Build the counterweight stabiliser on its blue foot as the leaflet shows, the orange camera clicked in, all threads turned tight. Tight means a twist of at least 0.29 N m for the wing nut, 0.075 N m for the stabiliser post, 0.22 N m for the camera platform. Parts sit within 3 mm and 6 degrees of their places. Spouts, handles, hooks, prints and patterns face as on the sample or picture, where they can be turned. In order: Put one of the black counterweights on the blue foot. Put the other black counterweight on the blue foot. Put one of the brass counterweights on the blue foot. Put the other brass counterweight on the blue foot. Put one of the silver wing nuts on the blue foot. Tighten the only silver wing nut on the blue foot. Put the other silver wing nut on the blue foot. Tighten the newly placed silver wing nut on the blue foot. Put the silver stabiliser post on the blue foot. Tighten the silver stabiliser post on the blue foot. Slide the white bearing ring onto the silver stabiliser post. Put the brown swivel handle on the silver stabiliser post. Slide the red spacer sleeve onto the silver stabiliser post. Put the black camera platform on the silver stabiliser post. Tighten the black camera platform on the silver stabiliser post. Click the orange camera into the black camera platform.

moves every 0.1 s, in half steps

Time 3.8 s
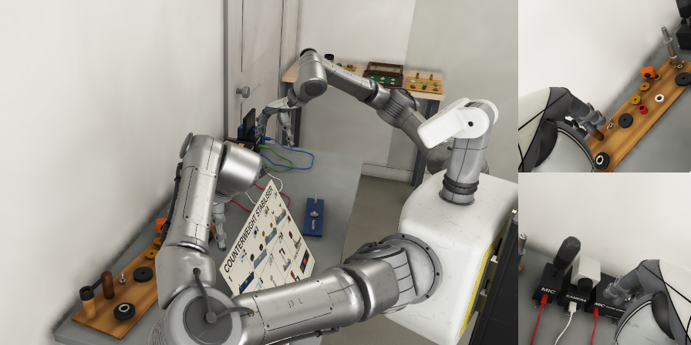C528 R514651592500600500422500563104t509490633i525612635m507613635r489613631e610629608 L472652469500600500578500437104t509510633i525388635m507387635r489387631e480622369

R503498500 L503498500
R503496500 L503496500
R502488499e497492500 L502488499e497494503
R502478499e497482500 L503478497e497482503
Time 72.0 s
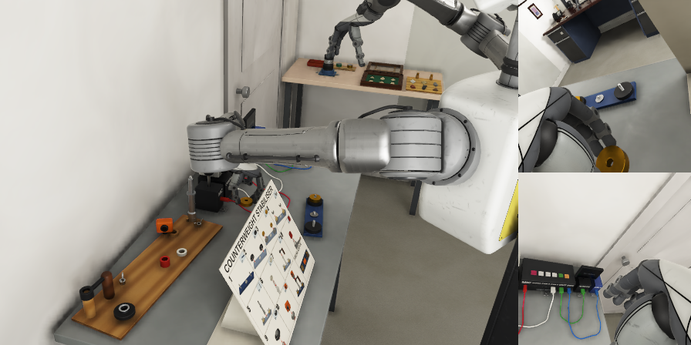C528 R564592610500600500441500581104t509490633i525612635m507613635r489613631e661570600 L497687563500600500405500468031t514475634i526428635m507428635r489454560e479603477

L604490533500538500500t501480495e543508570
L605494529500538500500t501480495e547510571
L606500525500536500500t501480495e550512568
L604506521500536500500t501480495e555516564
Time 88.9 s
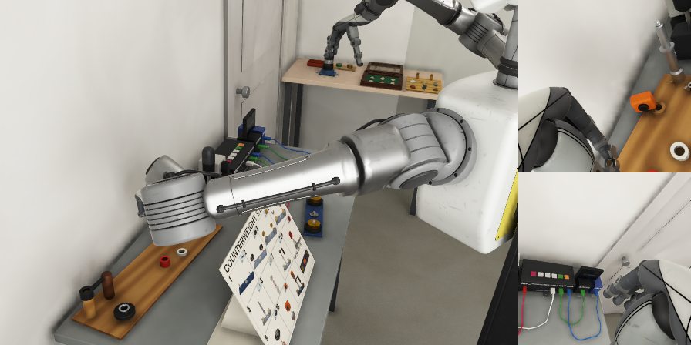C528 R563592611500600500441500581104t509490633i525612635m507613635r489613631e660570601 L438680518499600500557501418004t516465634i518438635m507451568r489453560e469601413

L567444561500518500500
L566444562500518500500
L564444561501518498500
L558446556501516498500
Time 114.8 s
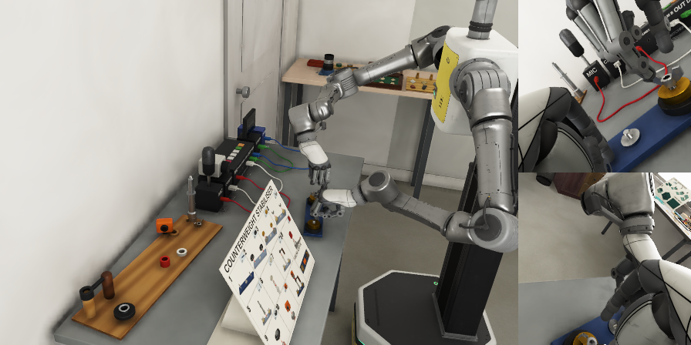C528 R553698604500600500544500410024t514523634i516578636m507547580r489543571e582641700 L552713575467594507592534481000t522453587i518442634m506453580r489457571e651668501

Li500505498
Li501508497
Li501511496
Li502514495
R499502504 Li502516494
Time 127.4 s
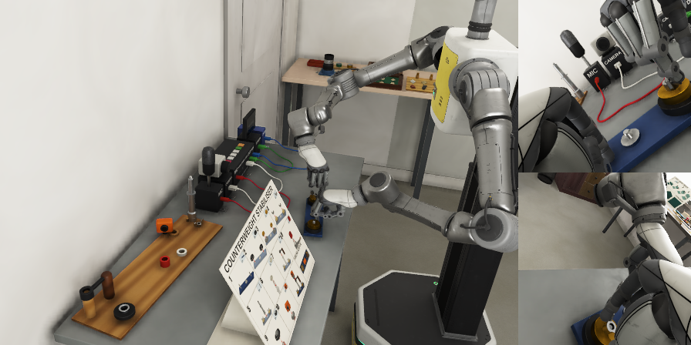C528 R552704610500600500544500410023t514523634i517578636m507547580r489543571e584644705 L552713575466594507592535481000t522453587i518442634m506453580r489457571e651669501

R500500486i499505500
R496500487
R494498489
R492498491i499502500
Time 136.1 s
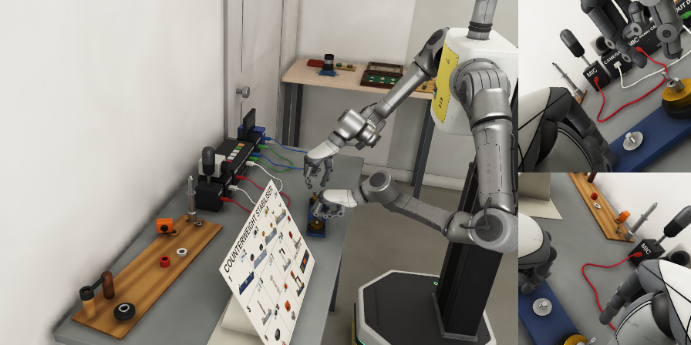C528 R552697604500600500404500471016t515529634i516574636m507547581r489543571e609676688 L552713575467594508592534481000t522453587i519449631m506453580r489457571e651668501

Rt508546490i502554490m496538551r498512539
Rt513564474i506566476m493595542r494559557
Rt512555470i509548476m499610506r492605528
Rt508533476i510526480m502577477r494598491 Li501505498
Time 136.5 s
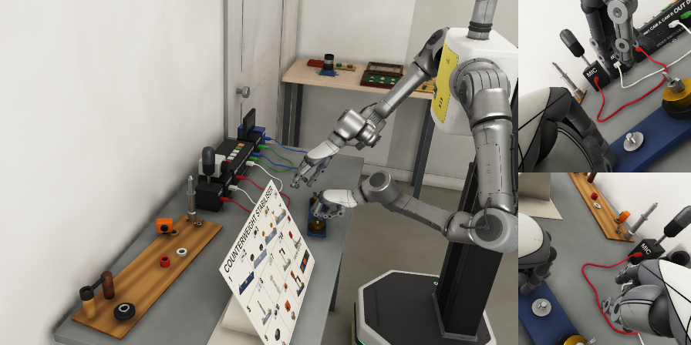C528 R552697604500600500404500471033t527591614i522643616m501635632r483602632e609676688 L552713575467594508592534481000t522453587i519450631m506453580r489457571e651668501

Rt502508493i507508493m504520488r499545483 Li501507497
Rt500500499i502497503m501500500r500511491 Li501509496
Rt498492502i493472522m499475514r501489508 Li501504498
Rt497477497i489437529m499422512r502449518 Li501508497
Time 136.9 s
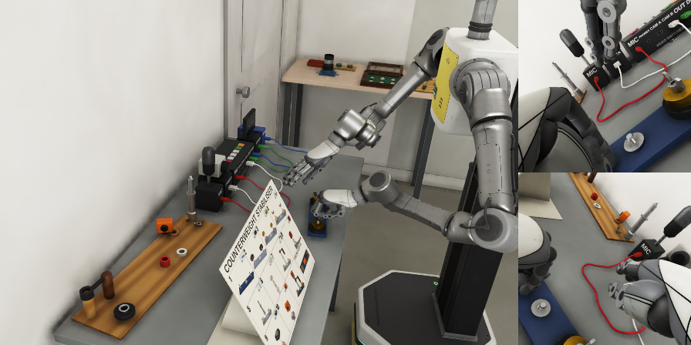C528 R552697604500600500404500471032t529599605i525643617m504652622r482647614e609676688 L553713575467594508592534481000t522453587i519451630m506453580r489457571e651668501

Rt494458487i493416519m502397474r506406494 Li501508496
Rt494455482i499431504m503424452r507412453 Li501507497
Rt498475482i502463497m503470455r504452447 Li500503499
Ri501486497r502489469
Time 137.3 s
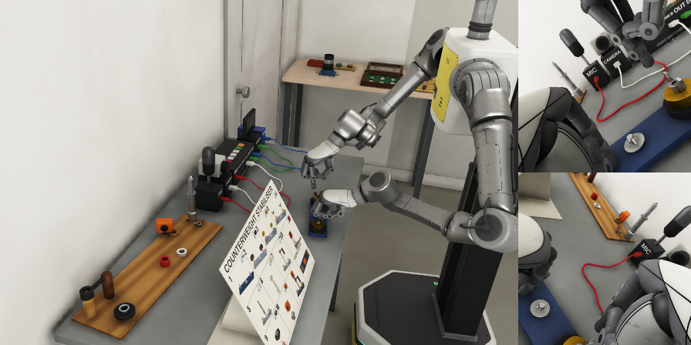C528 R552697604500600500404500471000t523551591i518557636m506549587r489544583e609676688 L552713575467594508592534481000t522453587i520453630m506453580r489457571e651668501

Rt500497497i500494498m500498493
Rt500498497i500498499r500500494
Ri500498499 L504502499
Ri500499500 L504468499
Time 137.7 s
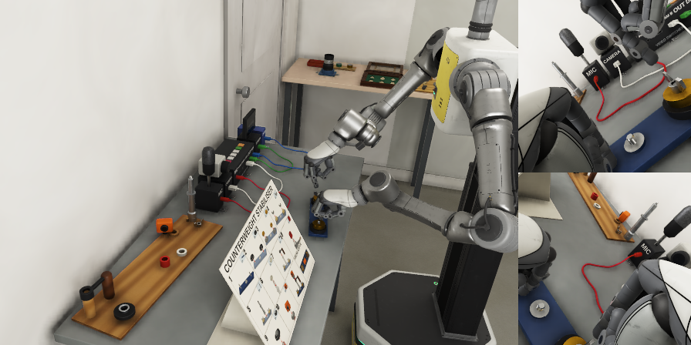C528 R552697604500600500404500471000t523548587i518553634m506547581r489543572e609676688 L553713575468595507593533481000t522453587i520452630m506453580r489457571e651668501

Ri500497499 L500440500
Ri500499500 L503430504i498492504
L505450503i498489505e477480485
L503476504i499495503e485488492
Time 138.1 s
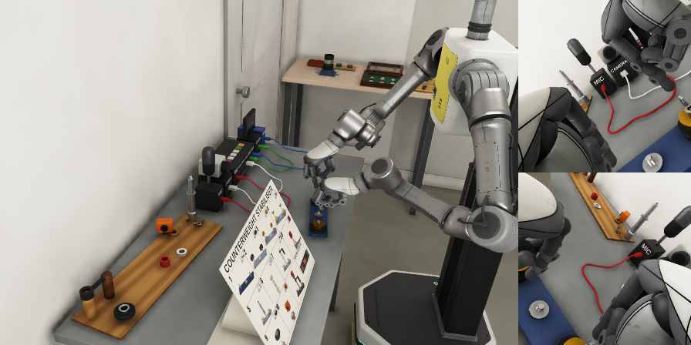C528 R551697604500600500404500471000t523548587i519552634m506547580r489543571e609676688 L553701575468595507593532481000t522453587i519447633m506453580r489457571e647664497

Li500499501
Li500501500
hold
Li500501500
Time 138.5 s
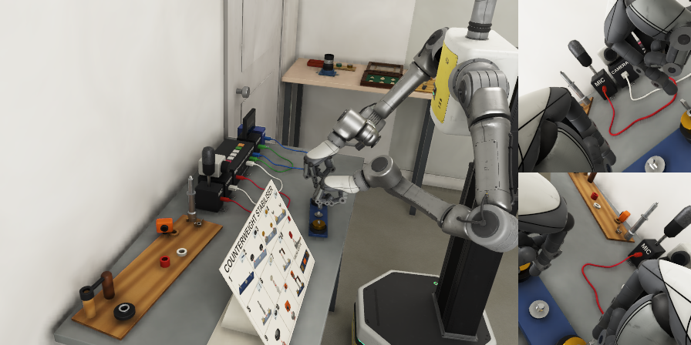C528 R551697604500600500404500471000t523548587i519552635m506547580r489543571e610676688 L553701575469595507593532481000t522453587i518446634m506453580r489457571e646664497

Lt500499500i500500501
Lt499499510i498490503
Lt495510533i497470504
Lt490536545i498453501
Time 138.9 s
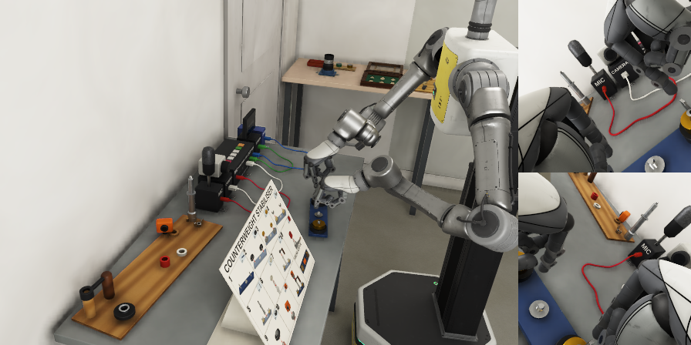C528 R551697604500600500404500471000t523548587i519552635m506547580r489543571e610676688 L553701575469595507593532481001t520456611i516426638m506453580r489457571e646664497

Lt488555533i498454497
Lt492542513i501470495
Lt496523499
Lt499509498i501497499
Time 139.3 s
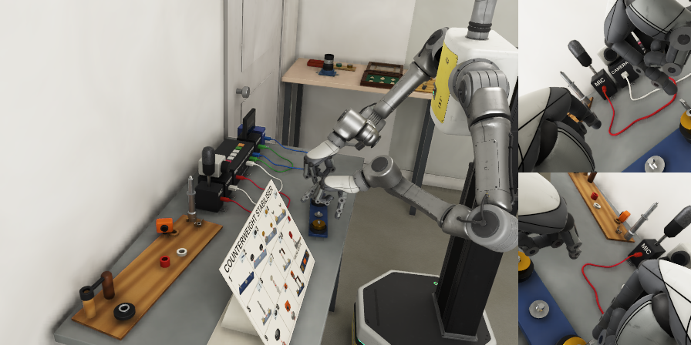C528 R551697604500600500404500471000t523548587i519552635m506547580r489543571e610676688 L553701575469595507593532481068t509505634i516388634m506453580r489457571e646664497

hold
hold
R498488500497494505500 L485484492500498500500t501496501i500507502
R496476499496488511500 L463468484500498498500t501492501i500510502
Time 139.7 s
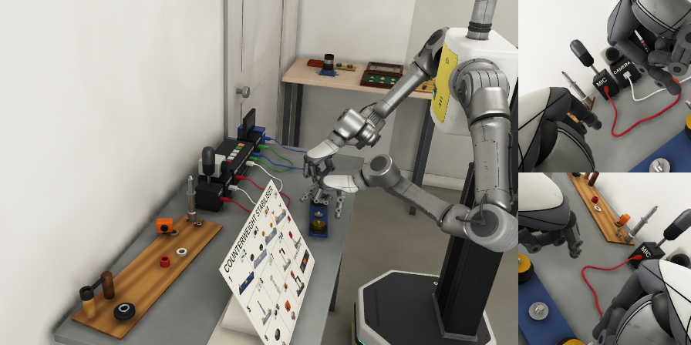C528 R551695604498600499405498468000t523548587i519552635m506547580r489543571e609676688 L551699573469595506593532482069t509507634i516392635m506453580r489457571e645663496

R493470497494482515500 L437454474499496496500t502490501i500512501
R495472493493478517500 L418448467499494496500t502490500i500511500
R498488488491476520500e498494535 L405450467501494494500t502491500i500510500e414450484
R505508481489474520500 L398458470501492492500t502491500i500509500e410452492
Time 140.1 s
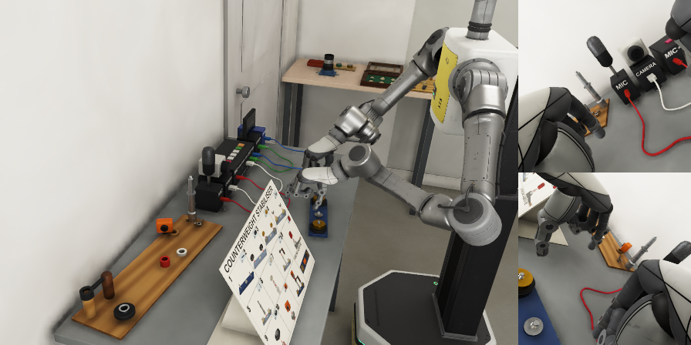C528 R549692601486599493412484454000t523548587i519552635m506547580r489543571e608674694 L533690567473596506595528485048t511495634i516407636m506453580r489457571e630655493

R512536472489474518500 L393470477501490492500t502490500i500510500e409468511
R515558465489476518500 L388484482501488492500t502490500i500510500e411482525
R514568463490480516500 L389498490500488490500t502491500i500510500
R515566465490484512500 L388508496500488490500t502491500i500505500
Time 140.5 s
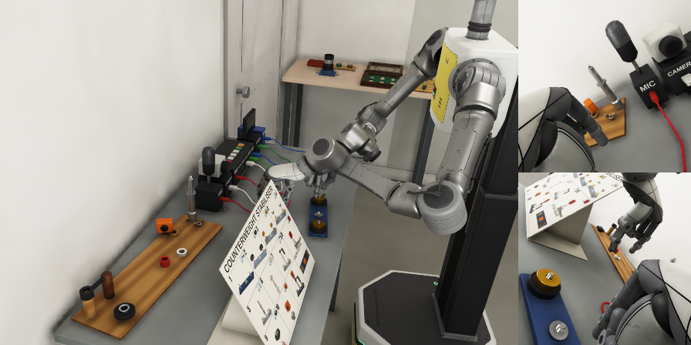C528 R551703593476596483424471442000t523548587i519552635m506547580r489543571e613678697 L509688563480598505598520493030t513483634i517419636m506453580r489457571e611649497

R512552474491488508500 L389518500502486489500t501492500i499506500
R510534486 L389524504502486489500t500503500i500504500
R507516493498496502500 L390530508502486489500t500498499i501510498m500500499r500500499
R504506499498498500500 L390532512502486489500t500499500i500502500m500500501r500499500
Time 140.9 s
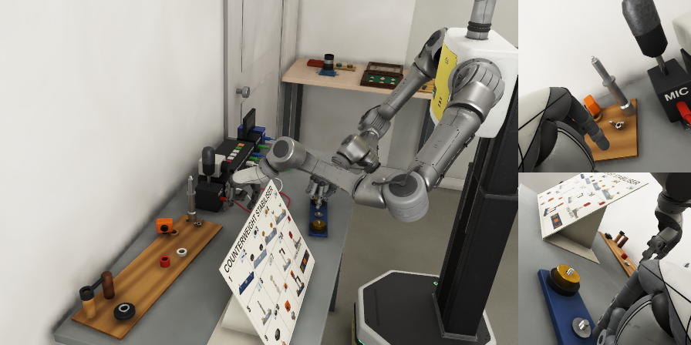C528 R552709590475595480427467440000t523548587i519552635m506547580r489543571e617681696 L486694564489599506599511503023t514479634i517426635m506453579r489457571e594650510

R502500502 L392536511502486489500t501495500m500500501r500500501e413492591
L395536513502486489500t500499500i499499500r500500501
L403532512503488491500t500498500i499499500
L417528511501490494500i500499500
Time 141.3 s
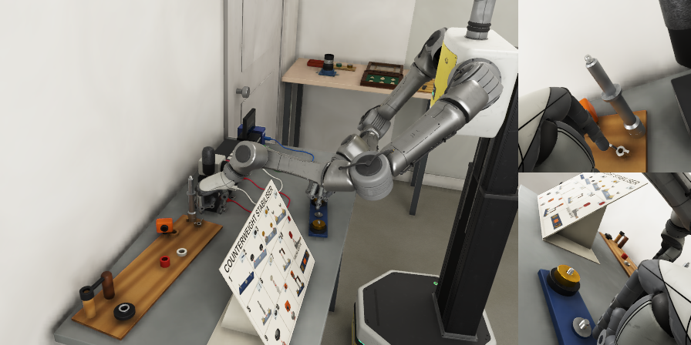C528 R552710590475594479427467440000t523548587i519552635m506547580r489543571e618681696 L464701566497600508599502512021t514476634i516424636m507453580r489456572e576647530

L440520508499492496500
L462512506500494498500t500499500
L484506503
hold
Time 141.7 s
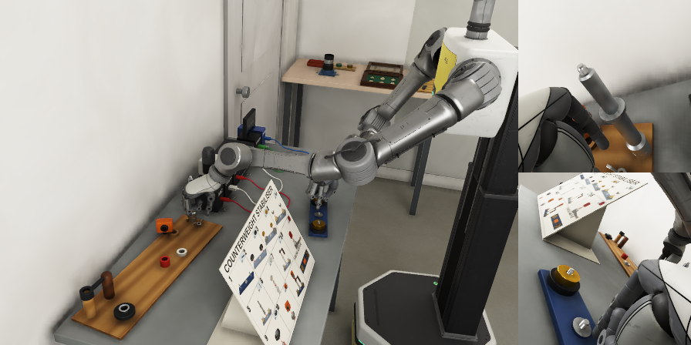C528 R552710590475594479427467440000t523548587i519552635m506547580r489543571e618681696 L457703566499600509599500515021t514475634i517423636m507453581r489457572e568644543

hold
hold
hold
hold
L505510503t501497500i500505500
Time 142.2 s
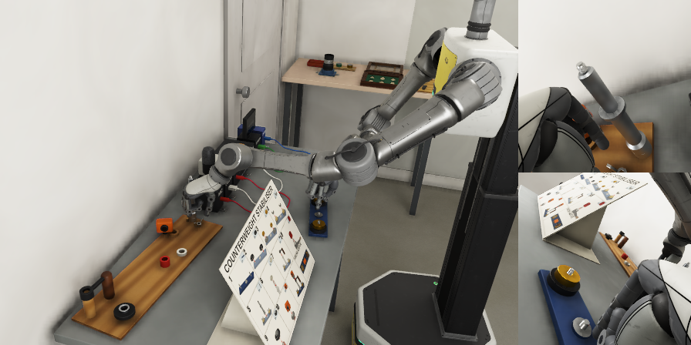C528 R552710590475594479427467440000t523548587i519552635m506547580r489543571e618681696 L457704566498600508599500516021t514475634i517423636m507453581r489457572e569644543

L507524503t501496500i500506499
L506532501t501496500i500506499
L505532503t501496500i500505500
L504524501
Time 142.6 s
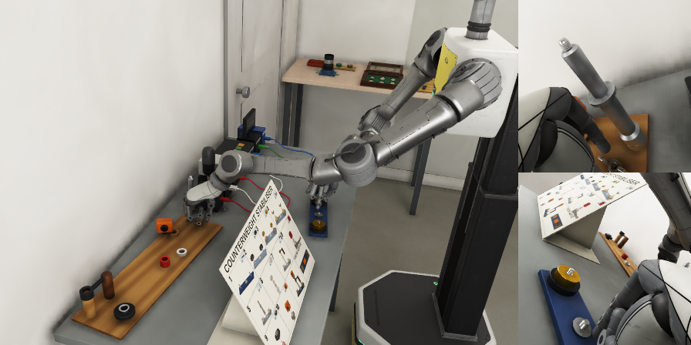C528 R552710590475594479427467440000t523548587i519552635m506547580r489543571e618681696 L457710567499600508599500516013t515471634i517430635m507453581r489457572e569646545

L504514501t501497500i500504500
L504506501t500497500i500505500
Lt500497500i500505500
Lt500497500i500505500
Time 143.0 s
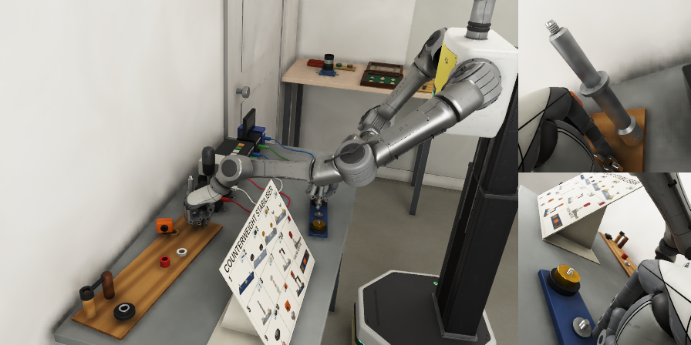C528 R552710590475594479427467440000t523548587i519552635m506547580r489543571e618681696 L457713566498600508599500516006t516467634i517435636m507453581r489457572e569647547

Lt501496500i501506500
Lt499500500i500502500
Lt500495499i501506498m500500499r500500499
Lt501490497i502510496m500500496r500500497
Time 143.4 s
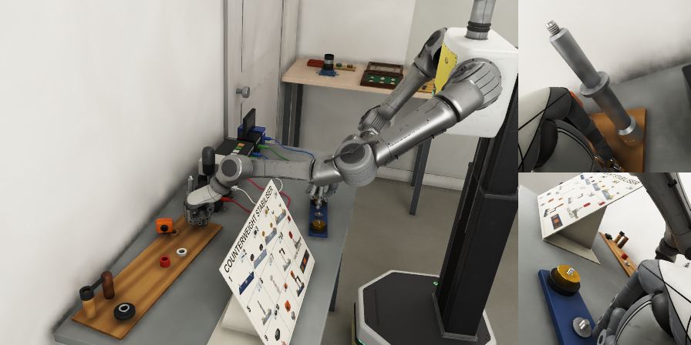C528 R552710590475594479427467440000t523548587i519552635m506547580r489543571e618681696 L457713566498600508599500516005t516467634i517438636m506453580r489456572e569647547

Lt501486496i502512495
Lt501487496m500500496r500500497
Lt501486496m500500497r500500497
Lt501486496i502512496m500500497r500500497
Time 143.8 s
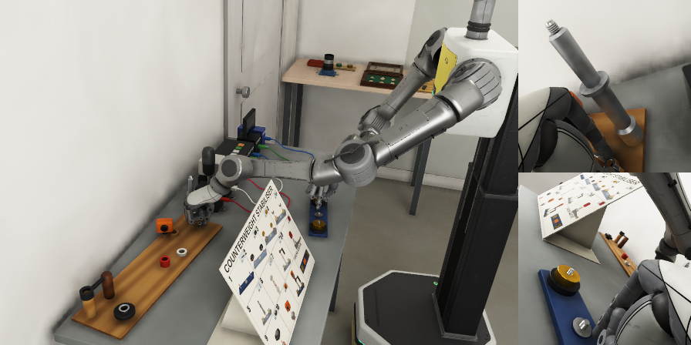C528 R552710590475594479427467440000t523548587i519552635m506547580r489543571e618681696 L457713566498600508599500516003t516465634i517439635m507453576r489456567e569647547

Lt501487496m500500497r500500497
Lt501487496m500500497r500499497
Lt501487496m500500497r500499497
Lt501487497m500500497r500499497
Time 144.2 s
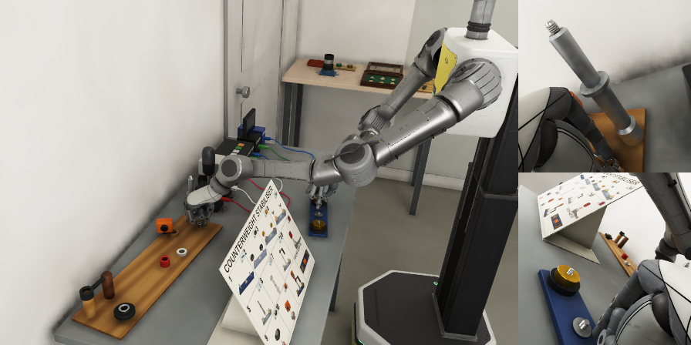C528 R552710590475594479427467440000t523548587i519552635m506547580r489543571e618681696 L457713566498600508599500516003t516465634i517438635m507453572r489456564e569647547

Lt501487497m500500497r500499497
L504496501t501487496m500499497
L506494501
Lt501487496r500499499
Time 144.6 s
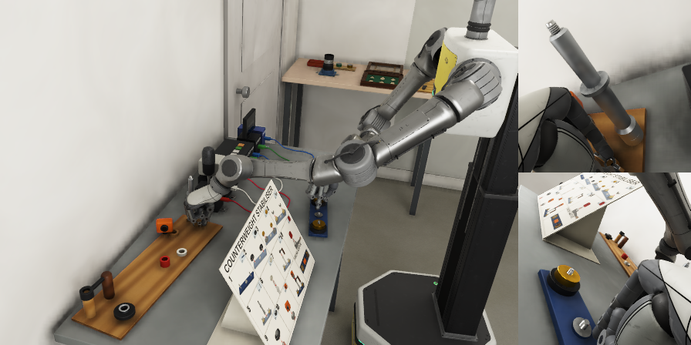C528 R552710590475594479427467440000t523548587i519552635m506547580r489543571e618681696 L457713566498600508599500516003t516465634i517438635m507452569r489455561e569647546

L504496501
hold
hold
L504482501
L509466503
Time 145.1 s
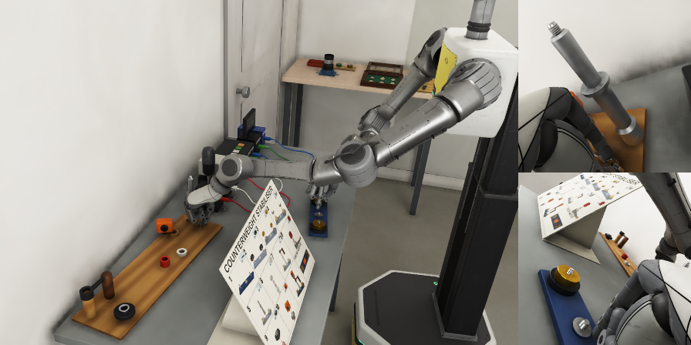C528 R552710590475594479427467440000t523548587i519552635m506547580r489543571e618681696 L457711566498600508599500516003t516465634i517438635m507452568r489454560e569647545

L527454504498510500500
L549448504498520500500e523494429
L570440507498530500500e534488407
L586434508498536498500
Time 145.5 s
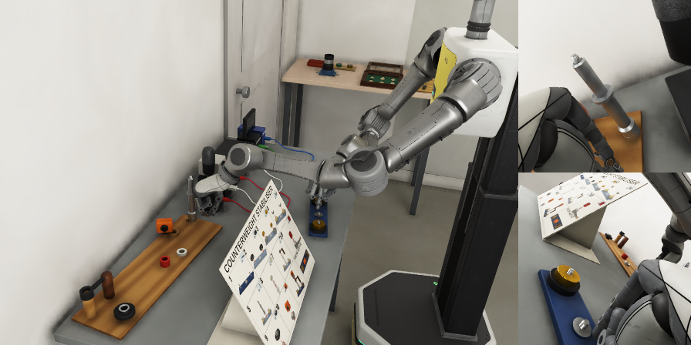C528 R552709590475594479427467440000t523548587i519552635m506547580r489543571e618681696 L464703567498600507600501507003t516465634i517438635m507452568r489454560e575646531

L599434508498540498500
L603438508500540498500
L607448507499540496500
L608454505497540496500
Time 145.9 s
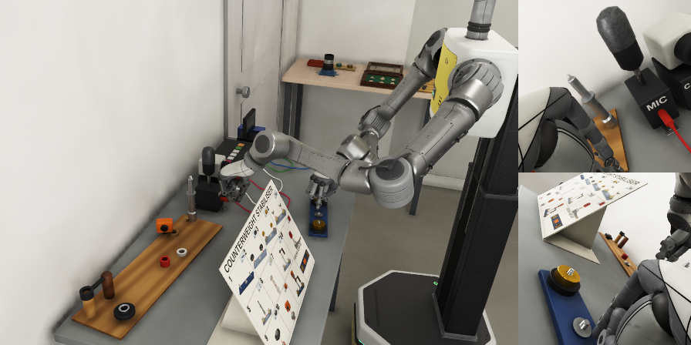C528 R552709590475594479427467440000t523548587i519552635m506547580r489543571e618681696 L486689568500600505597501476003t516465634i517438635m507452568r489454560e586641511

L612464502498540498500
L614472502498540498500
L616482501500540498500
L617490499500540498500
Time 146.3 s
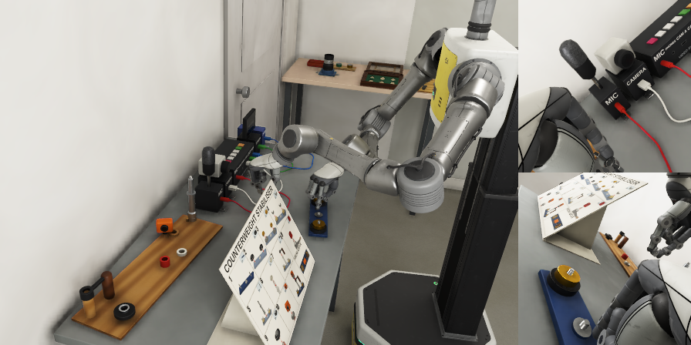C528 R552709590475594479427467440000t523548587i519552635m506547580r489543571e618681696 L509683568500600503586501450003t516465634i517438635m507452568r489454560e598634496

L617504497498540498500
L615516498498540498500
L609534497498540498500e550464461
L600548494500540500500e547470468
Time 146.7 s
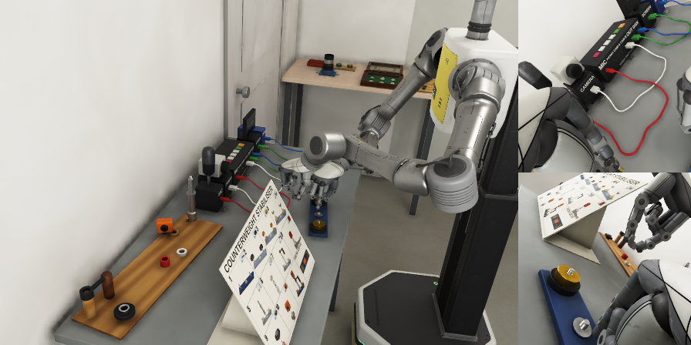C528 R552709590475594479427467440000t523548587i519552635m506547580r489543571e617681696 L533687567500600500569500428003t516465634i517438635m507452568r489454560e610626486

L582560493500536500500e535484480
L562564494500530500500
L540554496500522500500
L524538498500516500500
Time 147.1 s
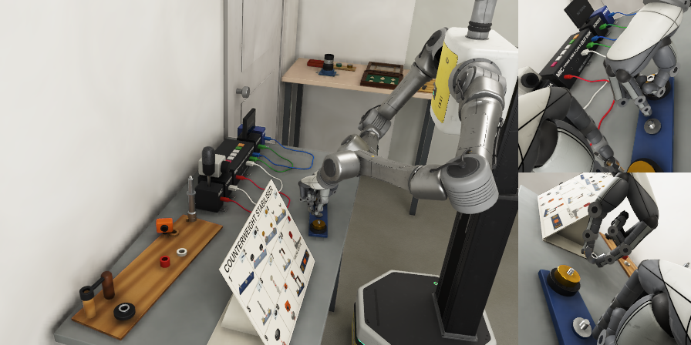C528 R552710590475594479427467440000t523548587i519552635m506547580r489543571e618681696 L546699566499600500552500414003t516465634i517438635m507452568r489454560e617625483

L512518500
hold
hold
hold
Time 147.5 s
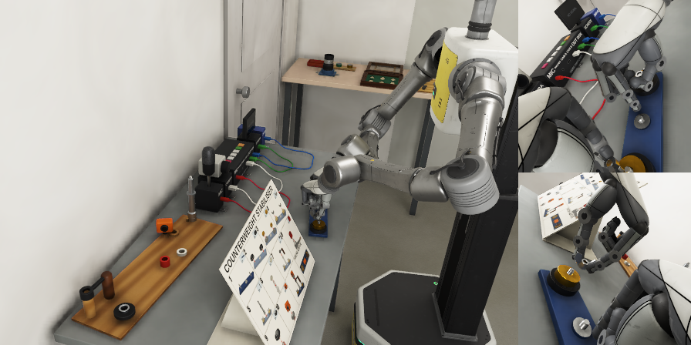C528 R552710590475594479427467440000t523548587i519552635m506547580r489543571e618681696 L547701566499600500549500413003t516465634i517438635m507452568r489454560e617626483

R502482502
R505466503
R514452510
R522452513
